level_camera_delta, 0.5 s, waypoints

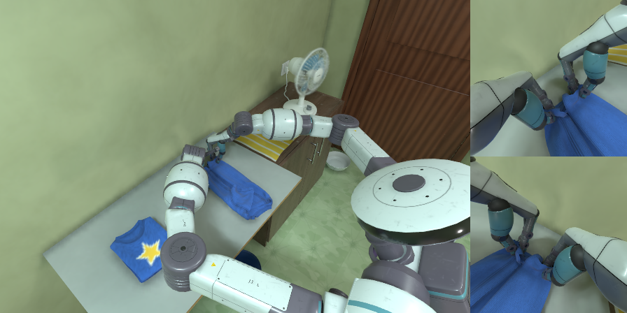R -103 946 989, -11 98 -19, -86 0 50, 1, tips 22 42 154, 29 63 155, 6 65 154. L -171 946 917, 17 98 12, 55 0 -84, 0, tips 22 -42 153, 31 -62 155, 6 -64 154. Camera 970, 0 69 73, 100 0 0

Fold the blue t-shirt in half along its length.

R507492495500500499499t503535485i500476489m501490495 L504491494500500500499t503467486i498522489m501511494
